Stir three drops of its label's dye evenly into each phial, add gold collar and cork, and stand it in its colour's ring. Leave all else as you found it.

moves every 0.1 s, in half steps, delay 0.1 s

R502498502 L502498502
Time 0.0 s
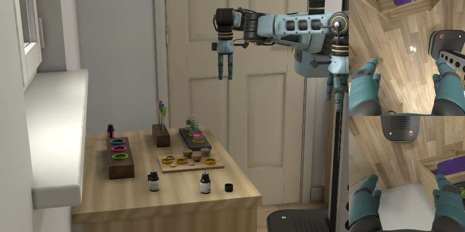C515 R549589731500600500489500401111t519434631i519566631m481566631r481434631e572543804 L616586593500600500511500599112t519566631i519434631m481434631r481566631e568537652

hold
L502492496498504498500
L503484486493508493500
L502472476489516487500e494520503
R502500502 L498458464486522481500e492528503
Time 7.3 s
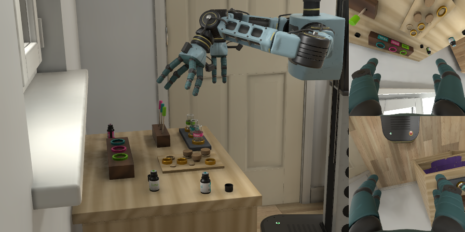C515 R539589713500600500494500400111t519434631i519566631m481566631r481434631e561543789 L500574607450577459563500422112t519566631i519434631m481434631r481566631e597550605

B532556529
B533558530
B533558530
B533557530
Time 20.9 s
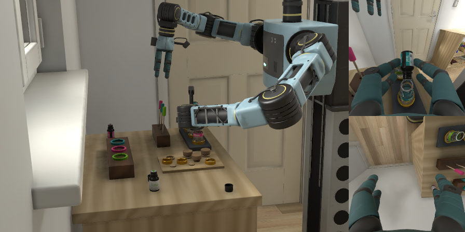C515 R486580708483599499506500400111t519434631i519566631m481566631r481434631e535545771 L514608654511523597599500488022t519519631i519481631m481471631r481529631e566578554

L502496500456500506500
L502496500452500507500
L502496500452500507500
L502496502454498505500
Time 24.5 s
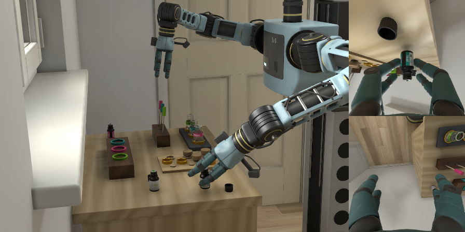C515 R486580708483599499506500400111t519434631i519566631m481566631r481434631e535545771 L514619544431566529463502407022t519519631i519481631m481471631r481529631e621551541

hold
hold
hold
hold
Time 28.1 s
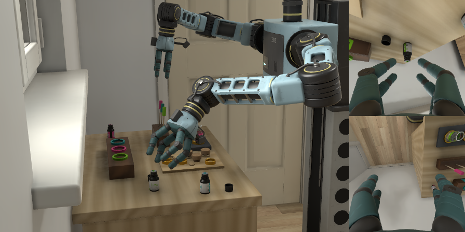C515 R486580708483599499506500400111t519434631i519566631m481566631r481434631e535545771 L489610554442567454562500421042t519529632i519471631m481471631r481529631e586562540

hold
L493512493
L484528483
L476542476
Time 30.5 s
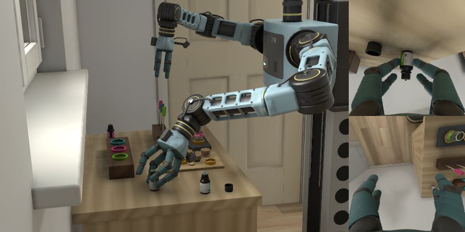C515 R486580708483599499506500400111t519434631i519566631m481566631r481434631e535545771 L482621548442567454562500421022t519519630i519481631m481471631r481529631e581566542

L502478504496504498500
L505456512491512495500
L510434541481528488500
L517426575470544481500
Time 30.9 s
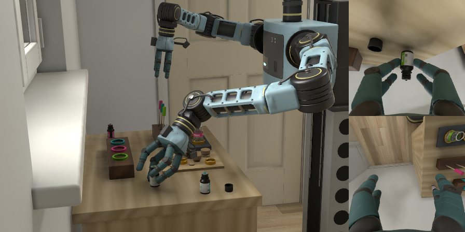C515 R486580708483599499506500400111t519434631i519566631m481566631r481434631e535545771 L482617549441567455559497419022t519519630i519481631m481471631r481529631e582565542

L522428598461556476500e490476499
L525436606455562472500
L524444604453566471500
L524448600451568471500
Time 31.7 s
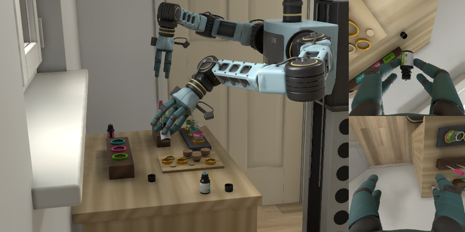C515 R486580708483599499506500400111t519434631i519566631m481566631r481434631e535545771 L489597583432565467480440422022t519519630i519481631m481471631r481529631e576558543

L521476586448566479500
L521480586446566481500
L521486586446566483500e456482522
L521490586446566483500
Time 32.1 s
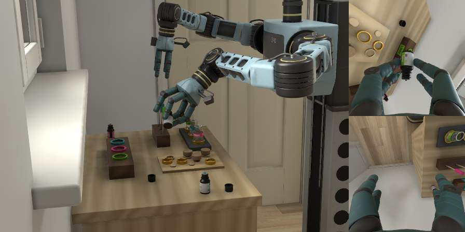C515 R486580708483599499506500400111t519434631i519566631m481566631r481434631e535545771 L492593598428564475448425459022t519519630i519481631m481471631r481529631e570556546

L521494586446566485500
L521496586446566485500
L521498586444566487500
L521500588445566489500
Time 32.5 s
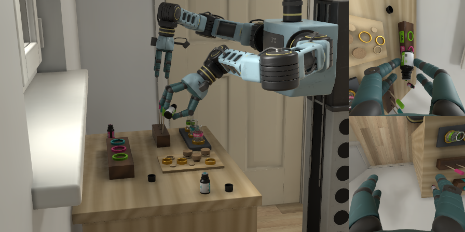C515 R486580708483599499506500400111t519434631i519566631m481566631r481434631e535545771 L495592614425564483434425508022t519519630i519481631m481471631r481529631e561553551

L521500590443566492500
L521500590443566494500
L521500592443564494500
L523502594443564496500
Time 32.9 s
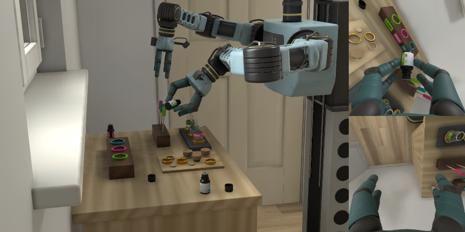C515 R486580708483599499506500400111t519434631i519566631m481566631r481434631e535545771 L499593629423563491444439556022t519519630i519481631m481471631r481529631e552550559

L524506598443564498500
L524514600444566500500
L524528604444566500500
L525540606444564502500
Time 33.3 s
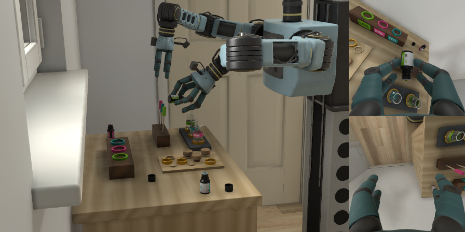C515 R486580708483599499506500400111t519434631i519566631m481566631r481434631e535545771 L502594645421562498468462587022t519519630i519481631m481471631r481529631e544546569

L524556602446560503500
L524564596452554505500
L520560576464542504500
L516546557476530502500
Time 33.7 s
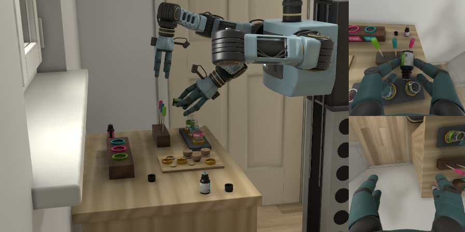C515 R486580708483599499506500400111t519434631i519566631m481566631r481434631e535545771 L506605664421561507504495600022t519519630i519481631m481471631r481529631e535545590

L511526529488516501500
L507512511
hold
L502500500
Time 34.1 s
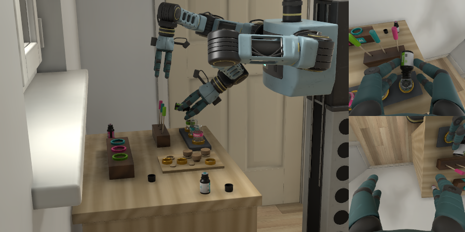C515 R486580708483599499506500400111t519434631i519566631m481566631r481434631e535545771 L507609668421561509511500599022t519519630i519481631m481471631r481529631e534545595

hold
hold
L502498498502500516500
L504498498503500532500
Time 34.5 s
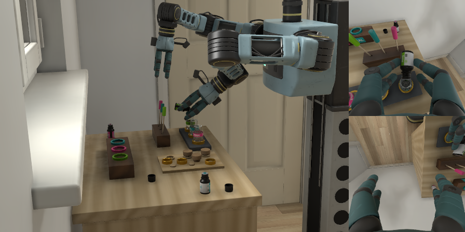C515 R486580708483599499506500400111t519434631i519566631m481566631r481434631e535545771 L507609668420560509511500599022t519519630i519481631m481471631r481529631e534546595

L504500498504500544500
L504500500507500548500
L504502500507500548500
L504502500507500546500
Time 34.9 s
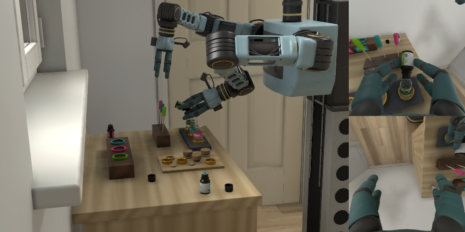C515 R486580708483599499506500400111t519434631i519566631m481566631r481434631e535545771 L506608668409540510511500599022t519519630i519481631m481471631r481529631e533548600

L504500498503500534500
hold
hold
hold
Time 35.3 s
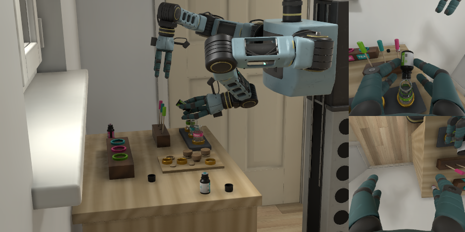C515 R486580708483599499506500400111t519434631i519566631m481566631r481434631e535545771 L507608668403522511511500599022t519519630i519481631m481471631r481529631e533551607

hold
hold
L502498500
hold
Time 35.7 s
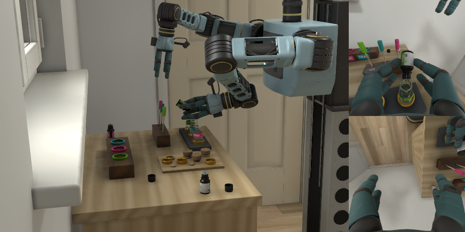C515 R486580708483599499506500400111t519434631i519566631m481566631r481434631e535545771 L507608668403522511511500599022t519519630i519481631m481471631r481529631e533551607

hold
hold
hold
hold
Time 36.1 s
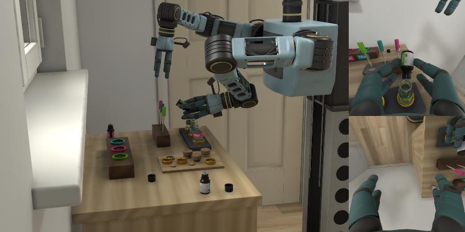C515 R486580708483599499506500400111t519434631i519566631m481566631r481434631e535545771 L507608668403522511511500599022t519519630i519481631m481471631r481529631e533551607

hold
hold
hold
hold
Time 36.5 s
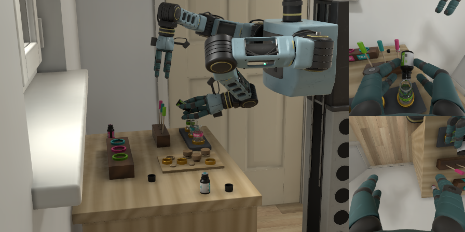C515 R486580708483599499506500400111t519434631i519566631m481566631r481434631e535545771 L507608668403522511511500599022t519519630i519481631m481471631r481529631e533551607

hold
hold
hold
hold
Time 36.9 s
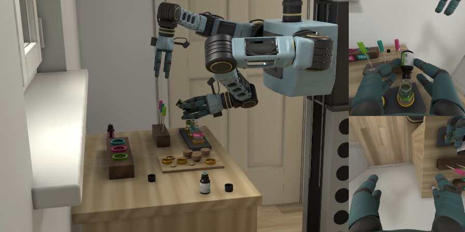C515 R486580708483599499506500400111t519434631i519566631m481566631r481434631e535545771 L507608668403522511511500599022t519519630i519481631m481471631r481529631e533551607

hold
L502500498500500498500
L502498498498500484500
L502498498497500468500
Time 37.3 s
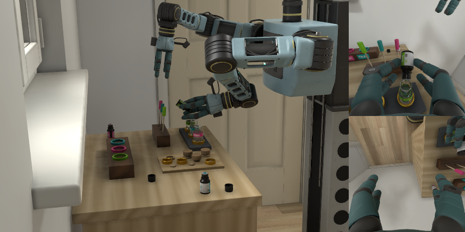C515 R486580708483599499506500400111t519434631i519566631m481566631r481434631e535545771 L507608668403523511511500599022t519519630i519481631m481471631r481529631e533551607

L502496500496500456500
L502496500495500452500
L502496500495500452500
L502496498495500454500
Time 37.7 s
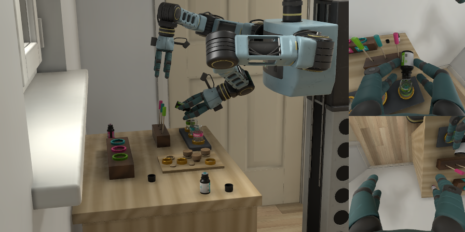C515 R486580708483599499506500400111t519434631i519566631m481566631r481434631e535545771 L507609668414550509511501599022t519519630i519481631m481471631r481529631e534546599

L502496500497502468500
hold
hold
hold
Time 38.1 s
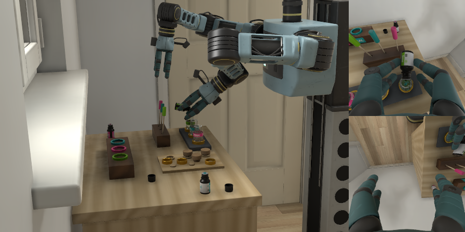C515 R486580708483599499506500400111t519434631i519566631m481566631r481434631e535545771 L507609668422561509512500599022t519519630i519481631m481471631r481529631e534545595

hold
hold
L502500496
L501500494
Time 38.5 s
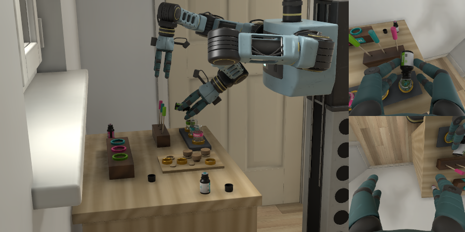C515 R486580708483599499506500400111t519434631i519566631m481566631r481434631e535545771 L507609668422561509512500599022t519519630i519481631m481471631r481529631e534545595

hold
hold
hold
L498486484506492499500
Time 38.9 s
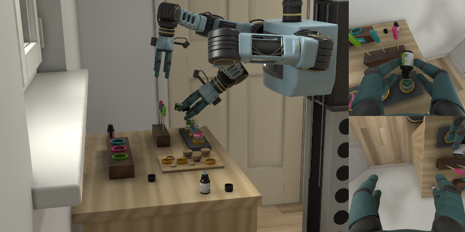C515 R486580708483599499506500400111t519434631i519566631m481566631r481434631e535545771 L507609668422561509512500599022t519519630i519481631m481471631r481529631e534544595

L494470464514484499500
L489448435528468497500
L485436413540456496500
L482436399550446497500
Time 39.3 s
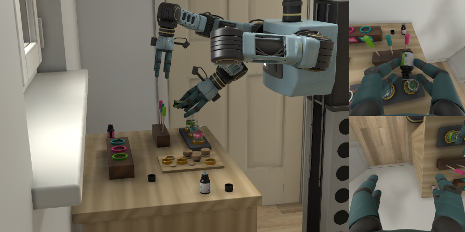C515 R486580708483599499506500400111t519434631i519566631m481566631r481434631e535545771 L505602659422562505496487599022t519519630i519481631m481471631r481529631e537543584

L479446394554440497500
L480460396556438498500
L480472398556436500500
L482484401554436501500
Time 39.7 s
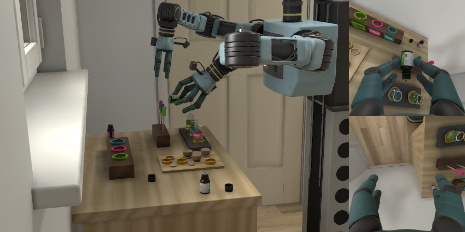C515 R486580708483599499506500400111t519434631i519566631m481566631r481434631e535545771 L501594641422563498463456582022t519519630i519481631m481471631r481529631e546545567

L483492405555436503500
L483496409555436505500
L483498411555436507500
L483498413553436507500
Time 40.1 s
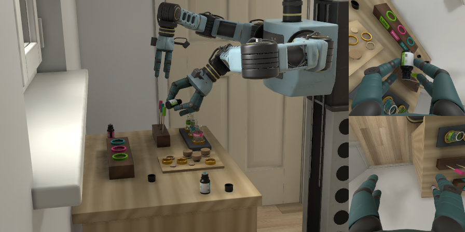C515 R486580708483599499506500400111t519434631i519566631m481566631r481434631e535545771 L498593625423564490439434544022t519519630i519481631m481471631r481529631e555550556

L483500413553436509500
L483500415553436511500
L484500417554436513500
L486500417552436513500
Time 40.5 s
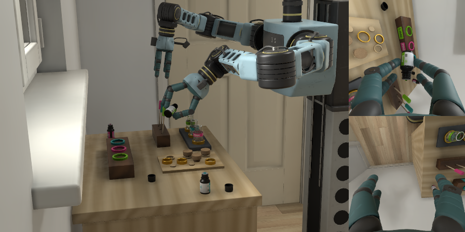C515 R486580708483599499506500400111t519434631i519566631m481566631r481434631e535545771 L495593610426564482435424496022t519519630i519481631m481471631r481529631e564554549

L486502417552436513500
L484506417552436515500
L484508419550436517500
L484514417550436519500
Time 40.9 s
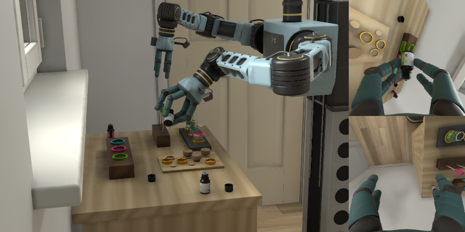C515 R486580708483599499506500400111t519434631i519566631m481566631r481434631e535545771 L492594595429565474452428450022t519519630i519481631m481471631r481529631e571557545

L486518417550436519500
L484524417548436521500
L486528417549436523500
L484534417547436523500
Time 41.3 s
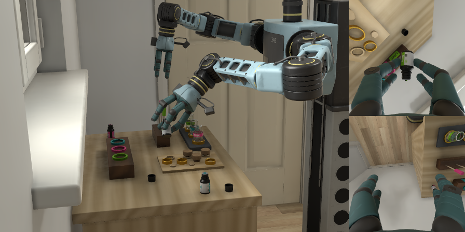C515 R486580708483599499506500400111t519434631i519566631m481566631r481434631e535545771 L489598581432566467486444418022t519519630i519481631m481471631r481529631e577559543

L485540413547434525500
L483544409547434525500
L483548405547436527500e516508496
L480550399543438528500
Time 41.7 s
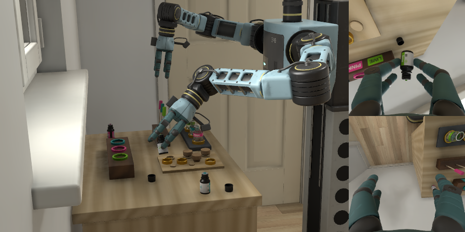C515 R486580708483599499506500400111t519434631i519566631m481566631r481434631e535545771 L485606565437566460527470408022t519519630i519481631m481471631r481529631e581561542

L480552399541440526500
L485556413532450523500
L490556437526460520500
L494552464515474513500
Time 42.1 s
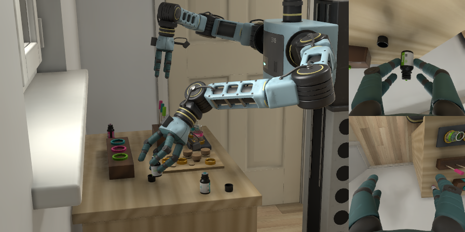C515 R486580708483599499506500400111t519434631i519566631m481566631r481434631e535545771 L482616549441567455557495418022t519519630i519481631m481471631r481529631e582564542

L499542486509486507500
L500526498
L502512502
hold
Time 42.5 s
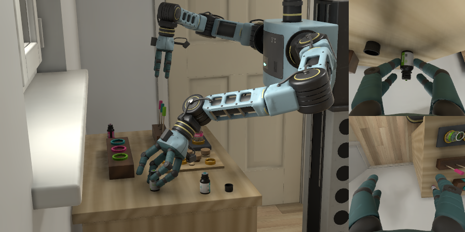C515 R486580708483599499506500400111t519434631i519566631m481566631r481434631e535545771 L482621547442567454563500422022t519519630i519481631m481471631r481529631e581566542

hold
hold
Lt500499501i500501500
Lt500500501i500501500
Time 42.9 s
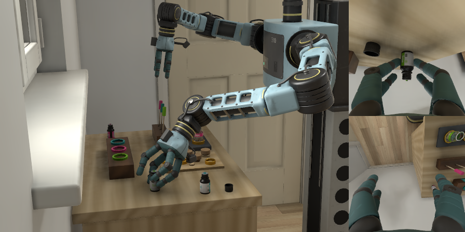C515 R486580708483599499506500400111t519434631i519566631m481566631r481434631e535545771 L482621547442567454562500422022t519519631i519481631m481471631r481529631e581566542

Lt500501500i500499500m500499500r500501500
Lt500503499i500497500m500496500r500504500
Lt500505499i500495500m500494500r500506500
L502494502m500498500r500502500
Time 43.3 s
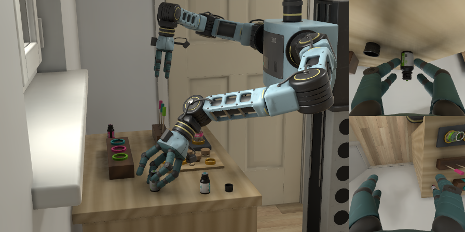C515 R486580708483599499506500400111t519434631i519566631m481566631r481434631e535545771 L482621547442567454562500422028t519523630i519478631m481468631r481532631e581566542

L511480509t500505500i500493500m500503500r500497500
L520464520t500504501
L522452542500506500500
L515448565502514500500
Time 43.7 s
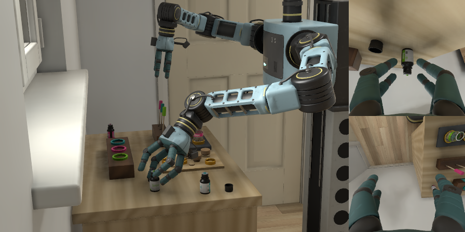C515 R486580708483599499506500400111t519434631i519566631m481566631r481434631e535545771 L484617550442567454562500421040t519528631i519472632m481470631r481530631e583564542

L491456595502524498500t500501500
L468470620502532498500e449502517
L453480635502538498500
L448484642502544496500
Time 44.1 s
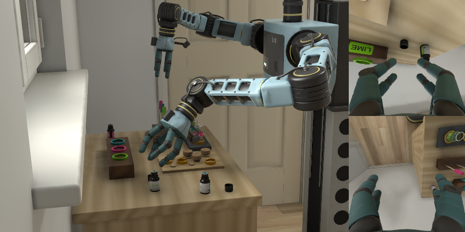C515 R486580708483599499506500400111t519434631i519566631m481566631r481434631e535545771 L480611569436568465548500412041t519529631i519471632m481471631r481529631e577564544

L448486644502548496500
L448488644502552496500
L450492644502554496500
L448494642502556496500e432502547
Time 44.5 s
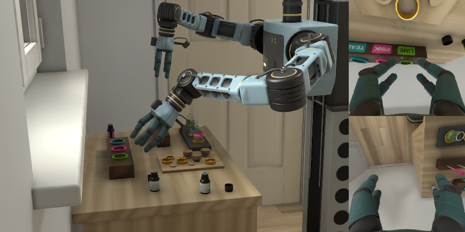C515 R486580708483599499506500400111t519434631i519566631m481566631r481434631e535545771 L472609591431570482524499403042t519529631i519471632m481471631r481529631e568566548

L446496642502556496500e431500553
L446498642502556496500e430498561
L446498642502554496500
L448498642502552498500
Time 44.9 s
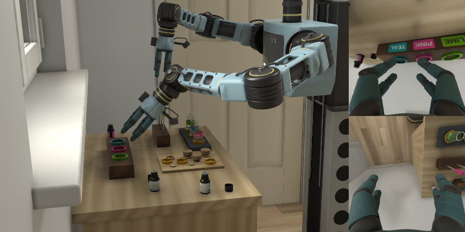C515 R486580708483599499506500400111t519434631i519566631m481566631r481434631e535545771 L462609616431572505492499400042t519529631i519471632m481471631r481529631e556566557

L446498642500548498500
L448498642500546498500
L451498634500538498500
L456496619500530498500
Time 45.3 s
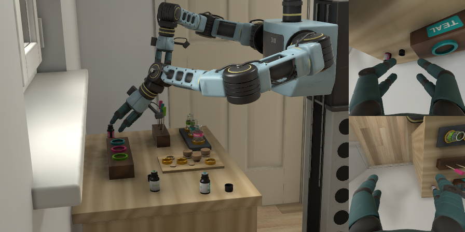C515 R486580708483599499506500400111t519434631i519566631m481566631r481434631e535545771 L452609644438574526462500408042t519529631i519471632m481471631r481529631e541566577

L465498594500522500500
L477498567500514500500
L488500537
hold
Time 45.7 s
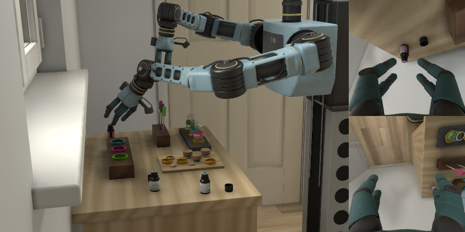C515 R486580708483599499506500400111t519434631i519566631m481566631r481434631e535545771 L446609658442575532452500412042t519529631i519471632m481471631r481529631e536566590

hold
hold
L492516503502502502500
L483532508
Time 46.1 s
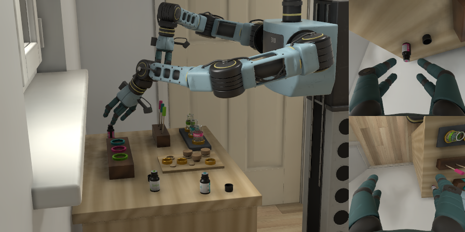C515 R486580708483599499506500400111t519434631i519566631m481566631r481434631e535545771 L446609658441575532452500412042t519529631i519471632m481471631r481529631e536566590

L475548515
L471552515
L473548515
L477540512
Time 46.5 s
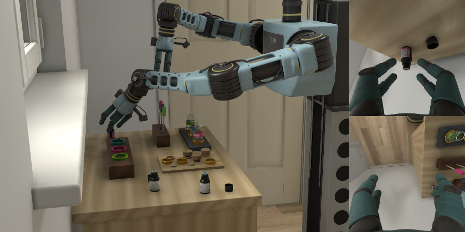C515 R486580708483599499506500400111t519434631i519566631m481566631r481434631e535545771 L441617661442574533451500413042t519529631i519471632m481471631r481529631e536569596

L487524507
L496512502
hold
hold
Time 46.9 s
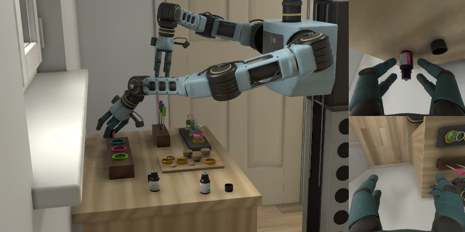C515 R486580708483599499506500400111t519434631i519566631m481566631r481434631e535545771 L439622662441574533451500413042t519529631i519471632m481471631r481529631e535571603

hold
hold
hold
hold
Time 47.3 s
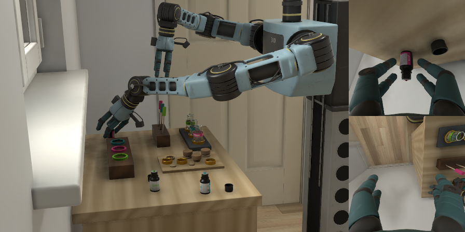C515 R486580708483599499506500400111t519434631i519566631m481566631r481434631e535545771 L439622662441574533451500413042t519529631i519471632m481471631r481529631e535571603

L504496500
hold
hold
hold
